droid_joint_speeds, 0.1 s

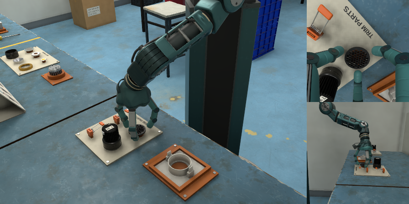R joints 57 6 66 -42 -64 -92, 207 -313 30, 0 0 -100, 61 79 0, 62, tips 0 -39 153, 34 19 153, -34 20 153. Torso joints 837. Base. Camera 889 -272 555, -84 1 -54, 5 100 -5

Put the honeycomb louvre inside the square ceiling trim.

[0.00, -0.02, 0.03, 0.00, -0.01, -0.01, 0.59, 0.000, 0.000, 0.000, 0.000, 0.000, 0.000, 0.000, 0.000, 0.000, 0.000, 0.000, 0.000, 0.00]
